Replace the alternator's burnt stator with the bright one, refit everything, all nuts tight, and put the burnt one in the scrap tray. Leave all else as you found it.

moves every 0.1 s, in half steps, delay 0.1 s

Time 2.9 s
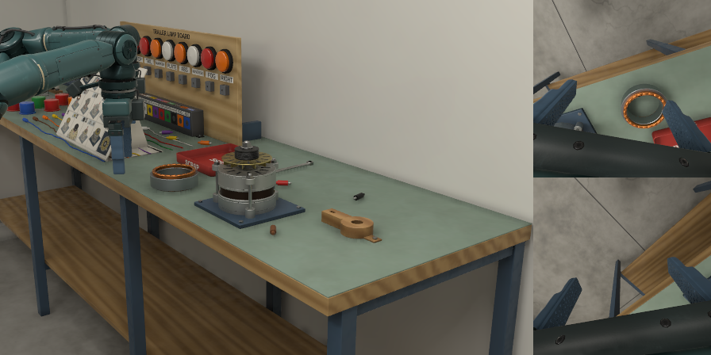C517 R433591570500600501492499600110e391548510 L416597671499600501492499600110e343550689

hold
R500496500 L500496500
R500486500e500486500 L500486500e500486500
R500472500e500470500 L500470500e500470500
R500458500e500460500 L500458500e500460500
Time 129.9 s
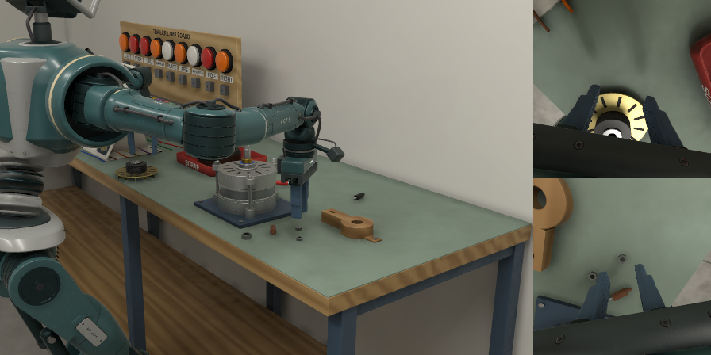C517 R519629597501600499463499407033e478567536 L410631736500600499599499487056e339567755

R500520500
hold
hold
hold
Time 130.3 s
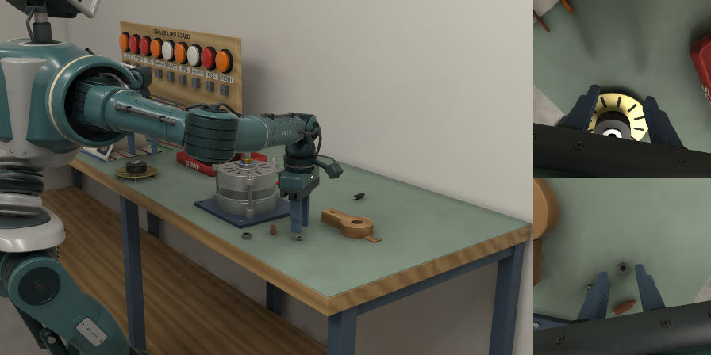C517 R519635597501600499459499409033e478568536 L410631736500600499599500487056e339567755

hold
R499516498500504500489
R501530497500508500500
R501532497
R499526498
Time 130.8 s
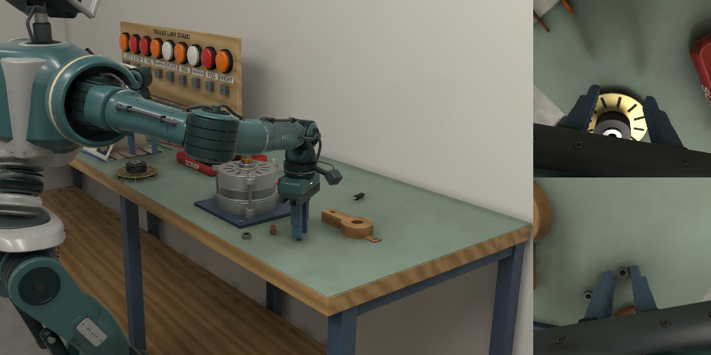C517 R519638597501600499457499410022e478569537 L410631736500600499599500487056e339567755

R500514500
R500504500
hold
R500502500500500500478
hold
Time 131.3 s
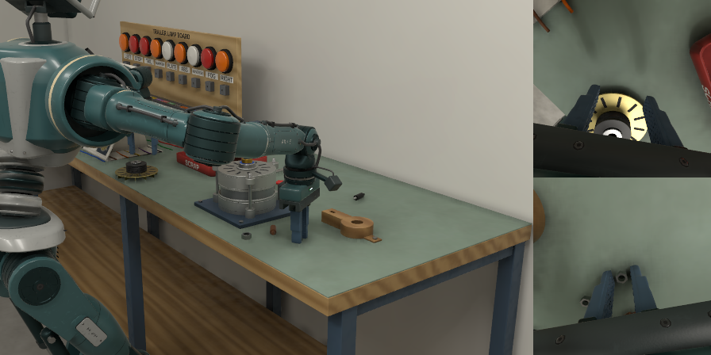C517 R519641597501600499456499410022e479570537 L410631736500600499599499487056e339567755

hold
hold
hold
hold
R501478502500496500500
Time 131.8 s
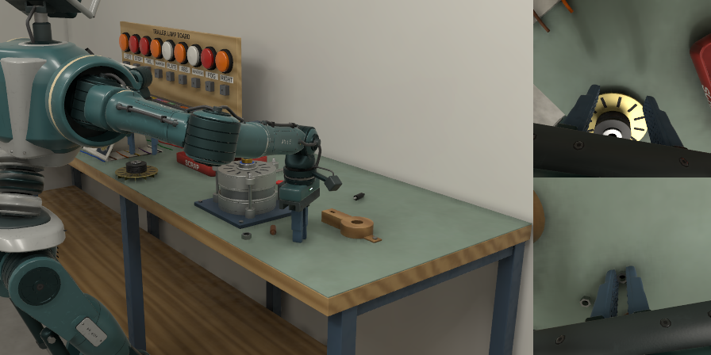C517 R519641597501600499456499410012e479570537 L410631736500600499599499487056e339567755

R501452502500490500500
R500422500500472500500
R498402501500454500500
R498398505500446500500e499478498 Le501500502
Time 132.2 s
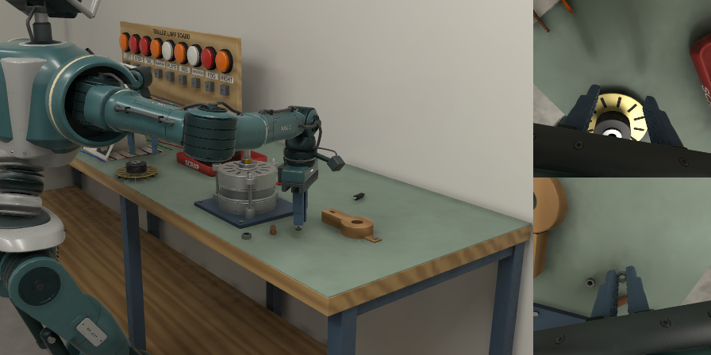C517 R519629597501600499470499405012e478568536 L410631736500600499599500487056e339567755

R497404513498444501500
R494420528498444501500
R490436543498444501500
R487454563500444500500
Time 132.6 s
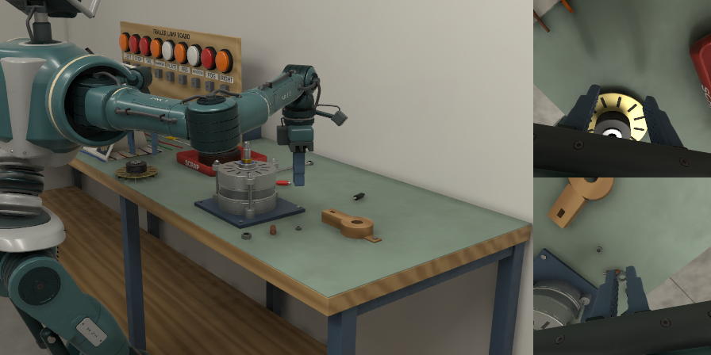C517 R518611600501600499507499400012e479564537 L410631736500600499599499487056e339567755

R483470578500444500500
R482486592500444500500e540492565
R480496602500446500500e540492574
R478500607500446500500e539494586
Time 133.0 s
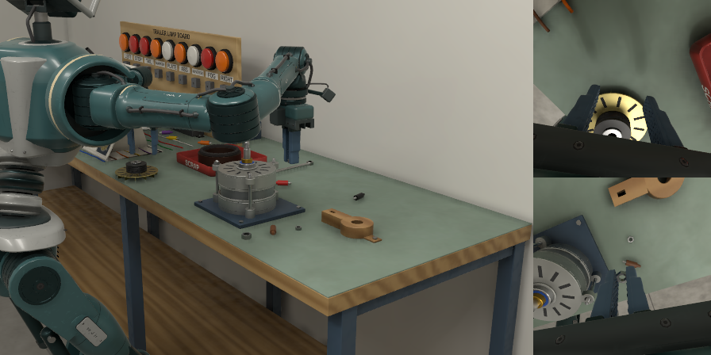C517 R514603620501600499553499415012e487563549 L410631736500600499599500487056e339567755

R478502607500444500500e533498588
R477502606500444500500e527496589
R477500606500446500500e521494595
R479502596500454500500
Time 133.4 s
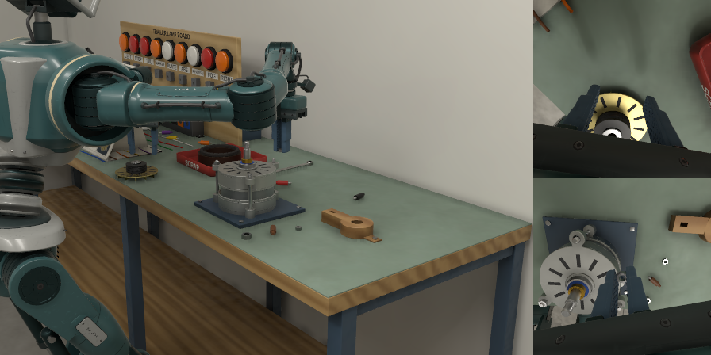C517 R509604643501600499583499444012e495561569 L410631736500600499599500487056e339567755

R482504581500466500500
R490510552502482499500
R497518524
R499514507
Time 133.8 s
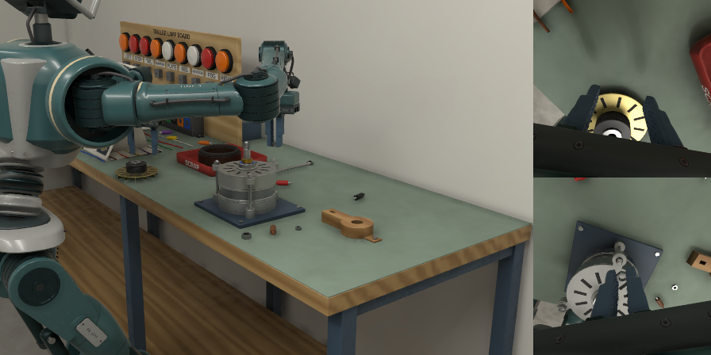C517 R506605658501600499593498463012e497561585 L410631736500600499599499487056e339568755

R500506500
hold
hold
R500514500
R500528500
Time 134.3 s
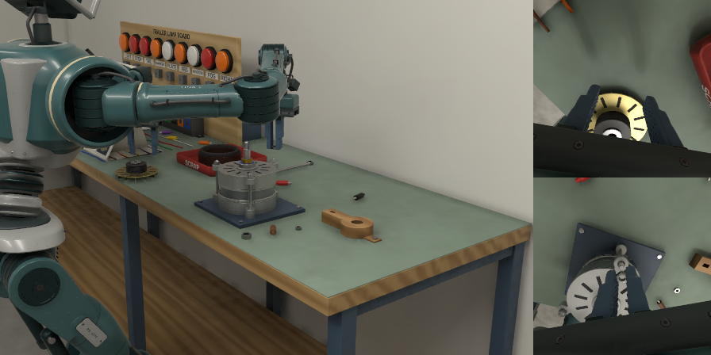C517 R506607658501600499593498463012e497562586 L410631736500600499599499487056e339568755

R500530500
R500524500
R500522500
R500518500
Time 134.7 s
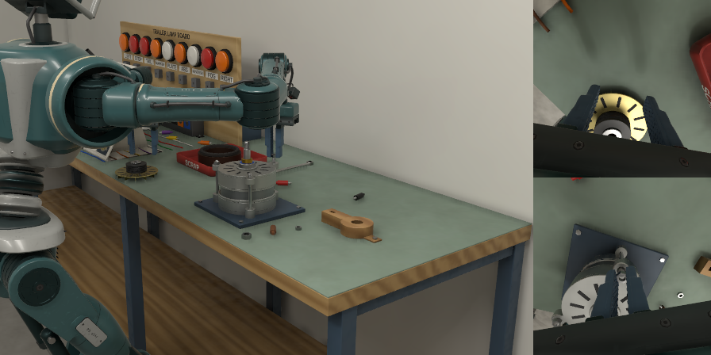C517 R506612658501600499593498463012e497565585 L410631736500600499599500487056e339568755

R502514499
R502504499500500500500
hold
hold
R502504499500546500500
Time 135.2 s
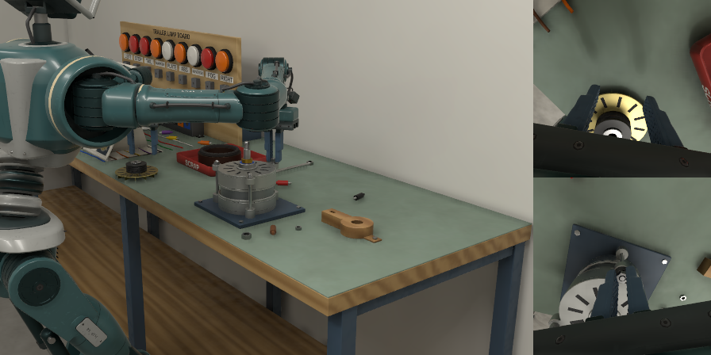C517 R506614659501600499593499463012e497566585 L410631736500600499599499487056e339568755

R504504498500584500510e500500500
R504504498500564500500
hold
R498500501500504500500
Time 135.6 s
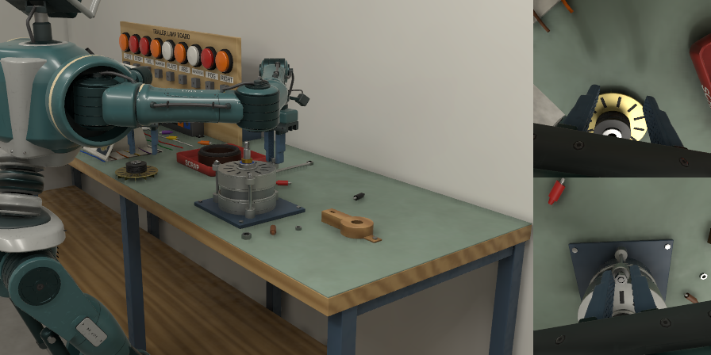C517 R507615658501600499571499430022e497566585 L410631736500600499599500487056e339567755

R496498500
R483498493
R470496488
R465498506
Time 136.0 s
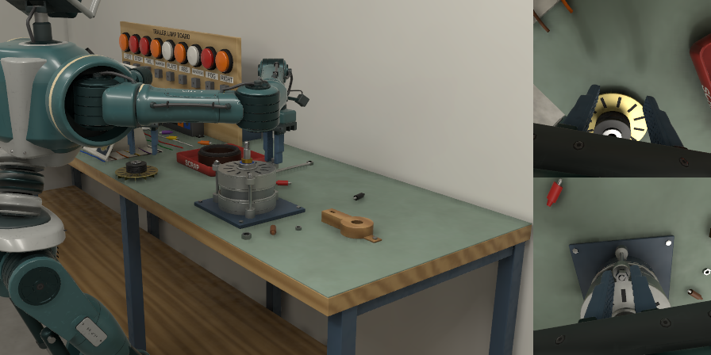C517 R505615658501600499570499429022e497566584 L410631736500600499599500487056e339567755

R471500526
R489500537
R515500530
R534498528
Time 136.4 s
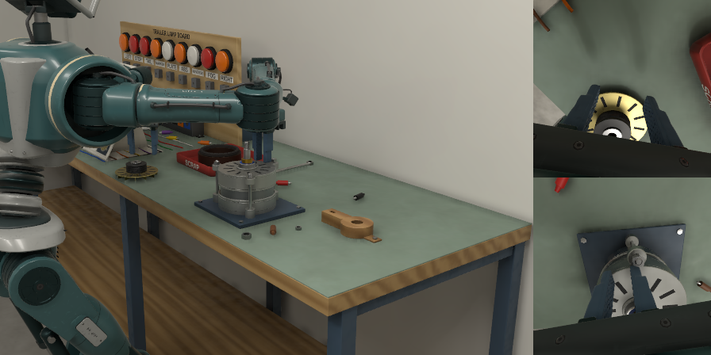C517 R499615660500600498570498429022e497566587 L410631736500600499599499487056e339567755

R536498522
R537498497e501488497
R533498472e501490475
R512498467
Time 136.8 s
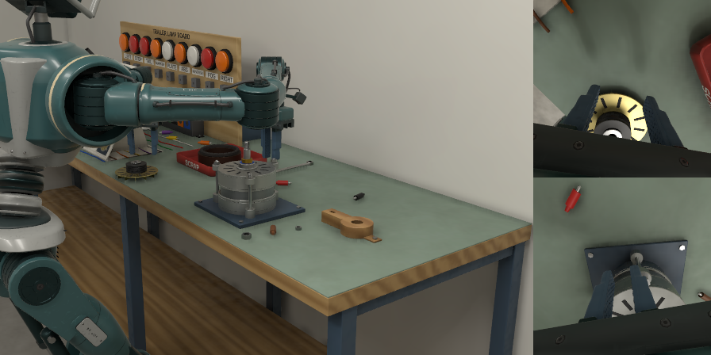C517 R505615665500600499570499429022e497566591 L410631737500600499599499487056e339567755

R486500471
R471500474
R470500477
R469500500
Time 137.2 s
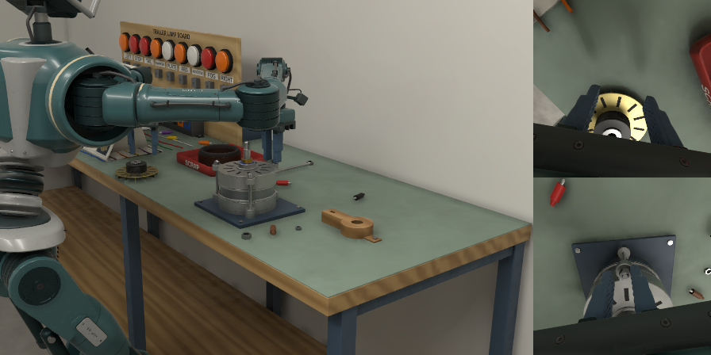C517 R505615659501600499570499429022e497566585 L410631736500600499599500487056e339567755

R471500526
R492500533
R516500528
R531500527
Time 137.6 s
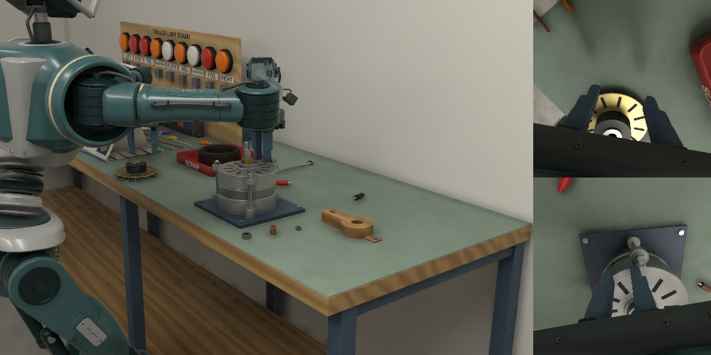C517 R499615661501600499570499429022e497566587 L410631736500600499599499487056e339567755

R537500524
R538500499
R537498470
R510498466
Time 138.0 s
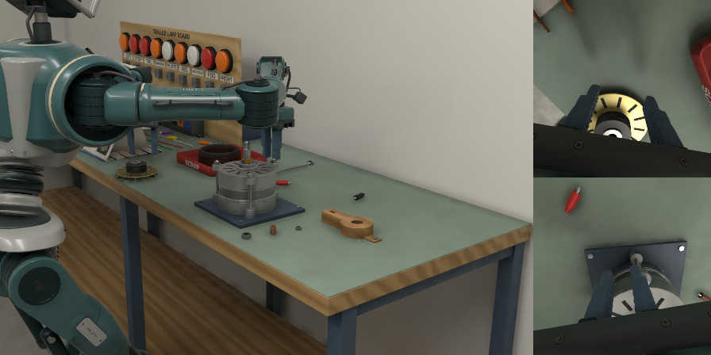C517 R506615665500600499570499429022e497566591 L410631737500600499599500487056e339567755

R485500474
R486502485
R500502491
hold
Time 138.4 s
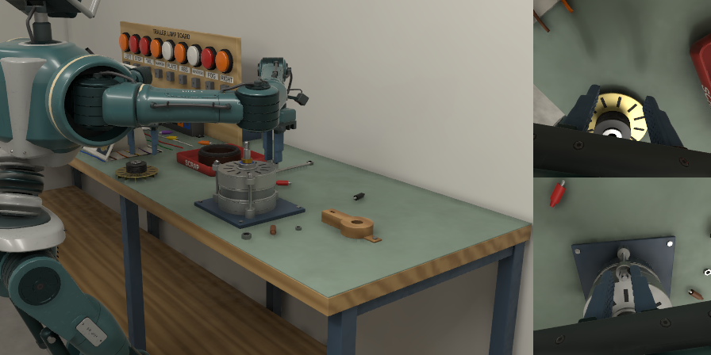C517 R506615659501600499570499429022e497566585 L410631736500600499599499487056e339567755

hold
R500500500500500500478
hold
hold
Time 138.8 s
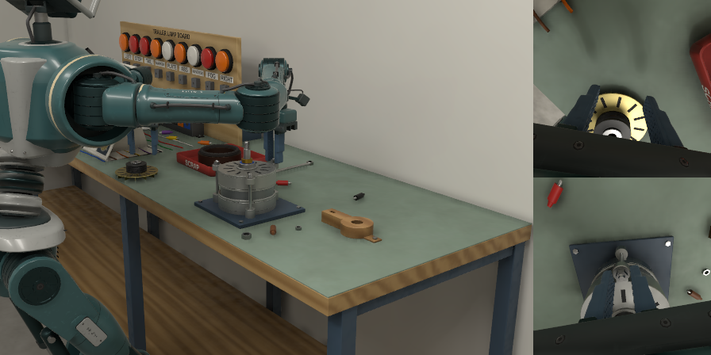C517 R506615658501600499570499429018e497566585 L410631736500600499599500487056e339567755

hold
R502500499500508500500
R502500499500546500500e501490502
R502500499500588500500
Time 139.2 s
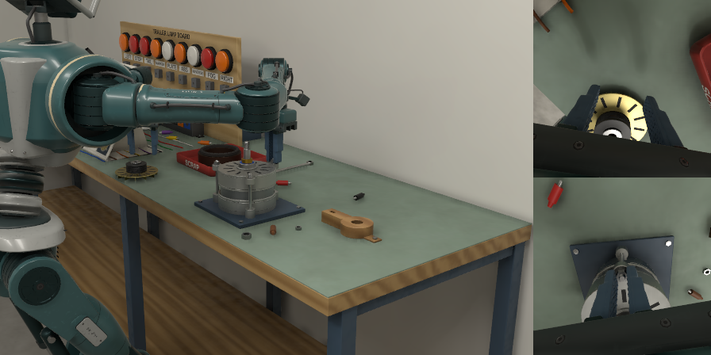C517 R506615658501600499569499427014e497567585 L410631736500600499599499487056e339567755

R502500499502606499500
R502500499502610499500
R502500499502610499500
R500500500500610500500e500500500
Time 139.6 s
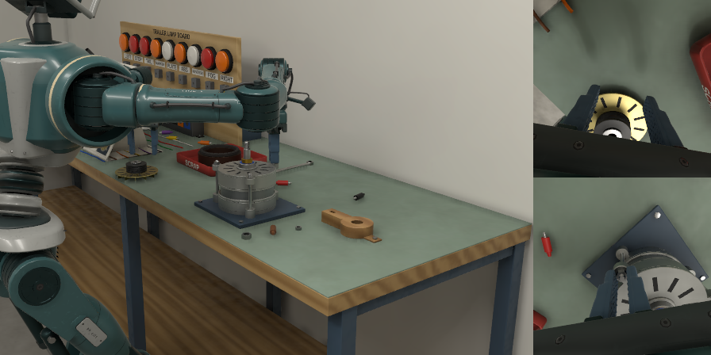C517 R506615658501600499502499400014e497566585 L410631736500600499599499487056e339567755

R500500500500610500500
R500500500502610499500
R502500499502610499500e501496502
R502500499502610499500
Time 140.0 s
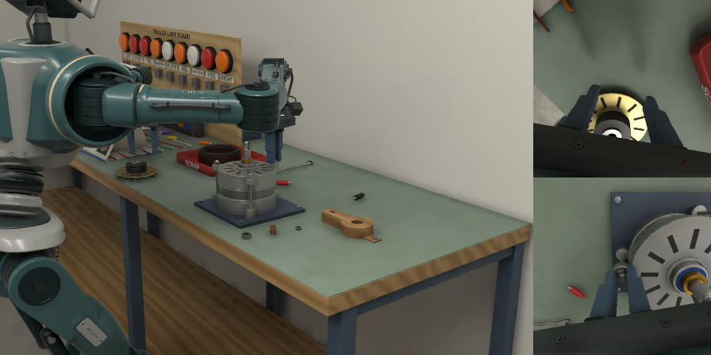C517 R506615658501600499428500431014e497567585 L410631736500600499599499487056e339567755

R502500499502612499500
R503500501500610500500
R503500501500610500500
R503500501502610499500e500500500
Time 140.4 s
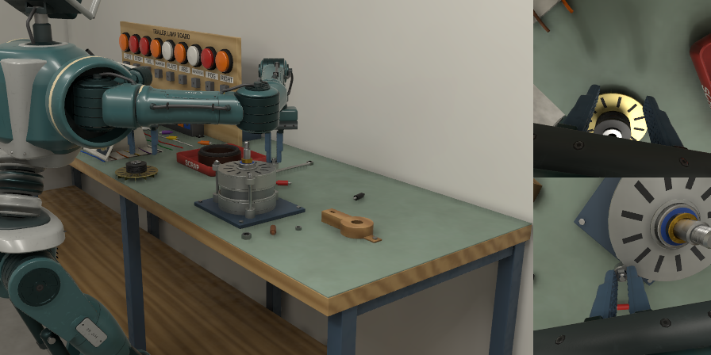C517 R506615658501600499400501497014e497567585 L410631736500600499599499487056e339568755

R503500501502610499500
R503500501502612499500
R503500501502612499500e500500500
R503500501502610499500
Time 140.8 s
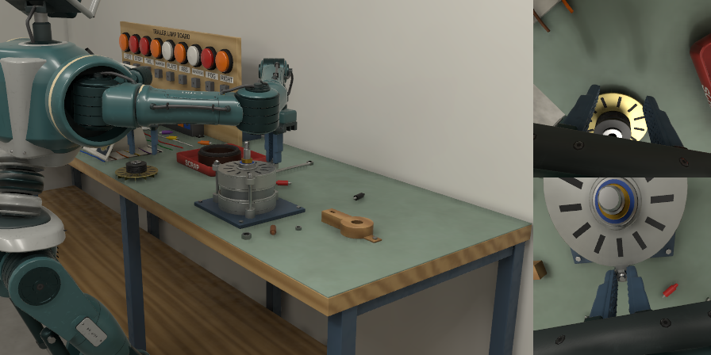C517 R506615658500600499430501571014e497568585 L410631736500600499599499487056e339567755

R503500501502610499500
R503500501501610497500e501496502
R502500499501610497500
R502500499502602499500
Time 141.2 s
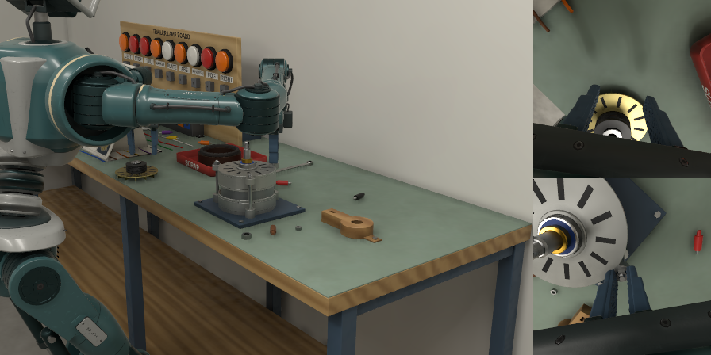C517 R506615658501600499516501599014e497567585 L410631736500600499599499487056e339568755

R502500499502564499500
R502500499500524500500
hold
hold
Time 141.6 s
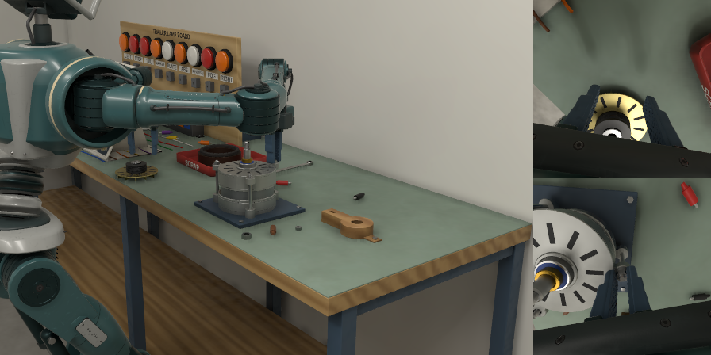C517 R506615658501600499561500579014e497568585 L410631736500600499599499487056e339568755

R502500499500546500500
R502500499500584500500
R502500499500564500500
hold
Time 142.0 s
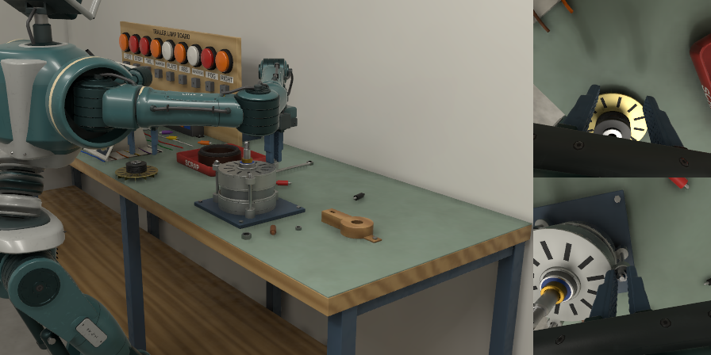C517 R506615658501600499582500557014e497568585 L410631736500600499599499487056e339568755

hold
hold
R501500502500500500510
R501500502500500500509
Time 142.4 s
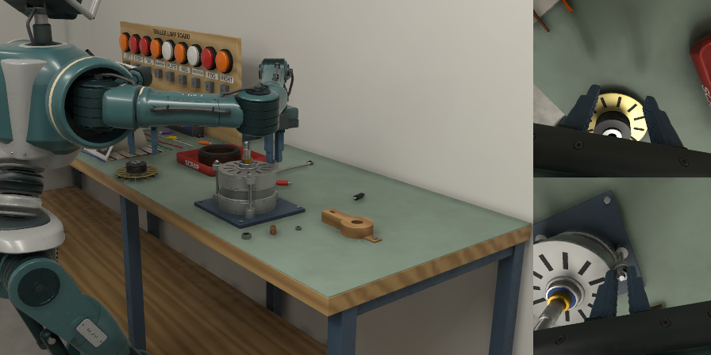C517 R506615658501600499588500548014e497568585 L410631736500600499599499487056e339568755

hold
hold
R500500500500476500500
R500500500500436500500e500490496
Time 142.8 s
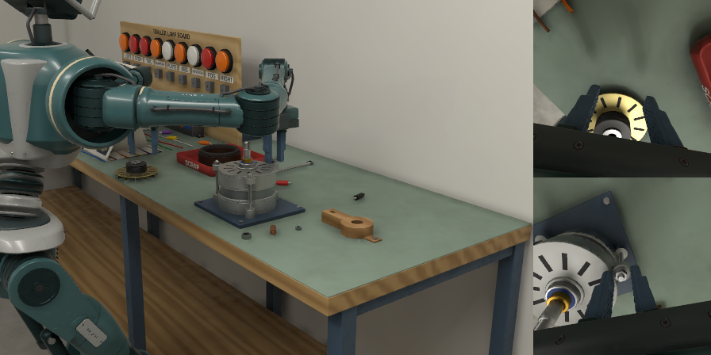C517 R506615658501600499587500550023e497568585 L410631736500600499599500487056e339568755

R500500500500408500500
R499500498500398500500
R500500500500396500500
R500500500500396500500
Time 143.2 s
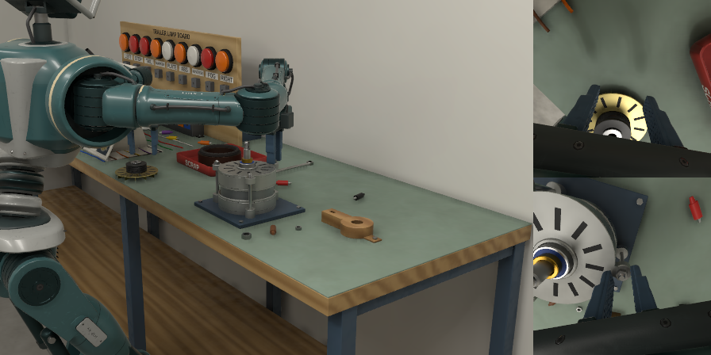C517 R506615658501600499536500593023e497567585 L410631736500600499599500487056e339568755

R500500500497396499500e500496500
R500500500497396499500
R500500500500396500500
R500500500500396500500
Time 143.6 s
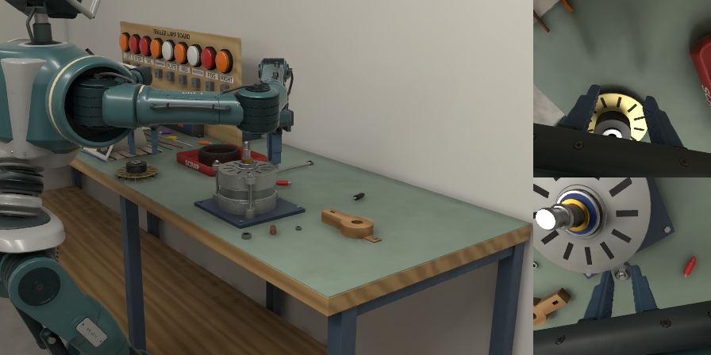C517 R506615658501600499459501591023e497567585 L410631736500600499599500487056e339568755

R500500500500396500500e500496500
R498500501498396501500
R500502500498398501500
R500502500500396500500e501494502
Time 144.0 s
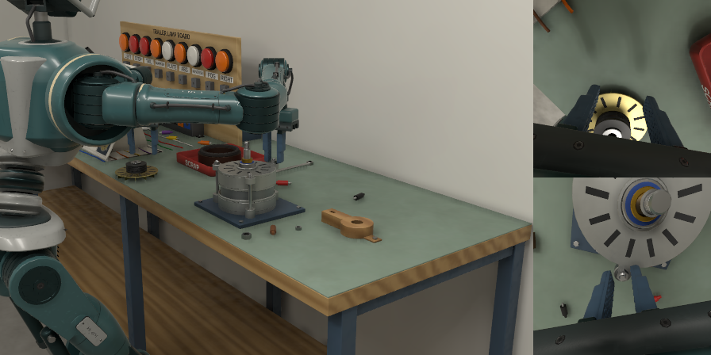C517 R506615658501600499407501536023e497567585 L410631736500600499599500487056e339567755

R500498500500396500500
R500498500500396500500
R500500500500420500500
R500500500500462500500
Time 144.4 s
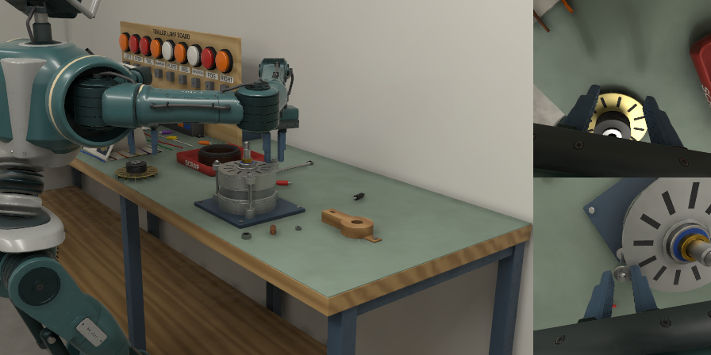C517 R506615658501600499408500461023e497567585 L410631736500600499599499487056e339567755

hold
R500500500
R500500500499500498478
hold
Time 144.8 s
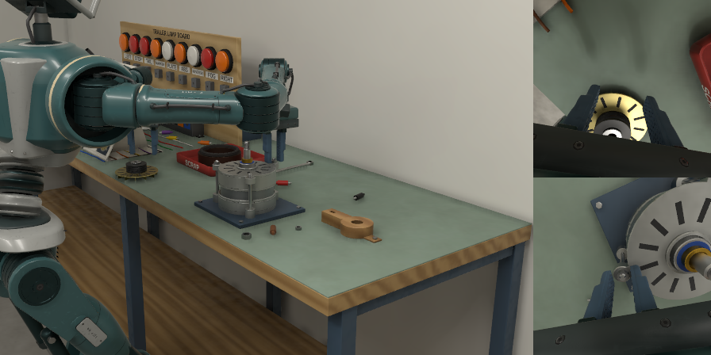C517 R506615658501600499412500453023e497567585 L410631736500600499599499487056e339567755

hold
hold
hold
hold
R500500500500526500500
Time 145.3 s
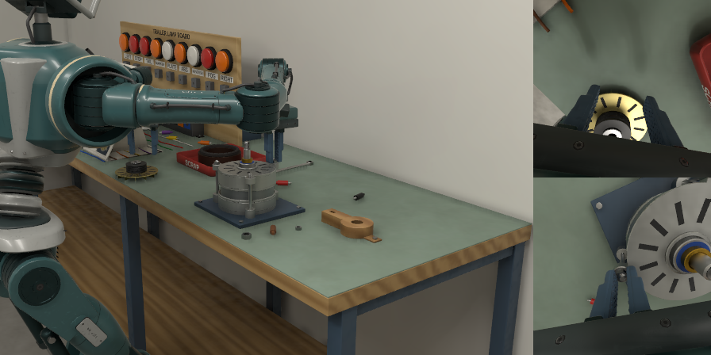C517 R506615658501600499412501452013e497567585 L410631736500600499599500487056e339567755

R500500500501570502500
R501500502502600499500e500500500
R502500499502608499500
R502500499502610499500
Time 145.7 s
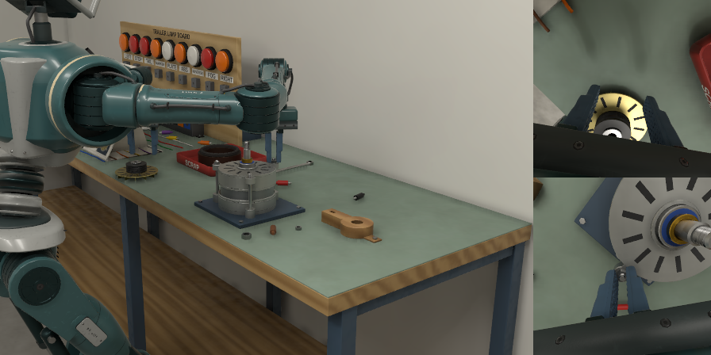C517 R506615658501600499400501505012e497567585 L410631736500600499599499487056e339567755

R502500499500612500500e500500500
R502500499500614500500
R503500501500614500500
R502500499500588500500e501494502
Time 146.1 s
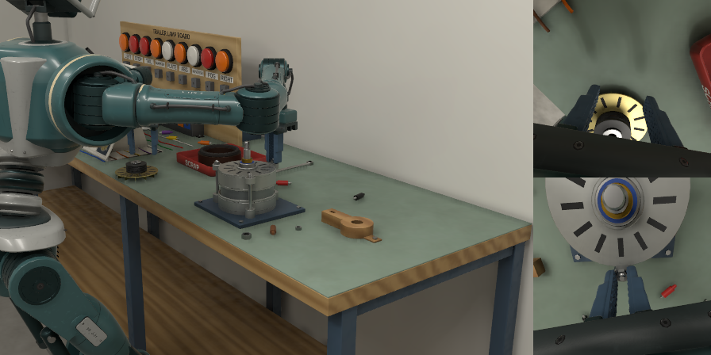C517 R506615658500600499436501577014e497567585 L410631736500600499599500487056e339567755

R500500500499542498500
R499500498
hold
R499500498500500500500
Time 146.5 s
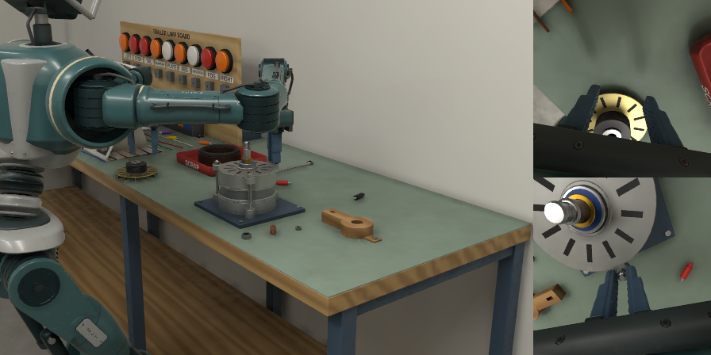C517 R506615658501600499461501592013e497567585 L410631736500600499599499487056e339568755

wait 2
R500500500500544500500
R499500498500590500500
R500500500500606500500
R500500500500612500500
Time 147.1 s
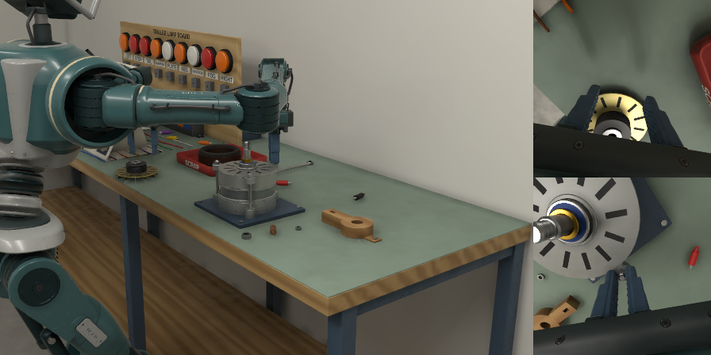C517 R506615658501600499483501599012e497567585 L410631736500600499599499487056e339568755

R502500499502614499500
R500500500502612499500e500500500
R500500500502610499500
R501502502502602499500
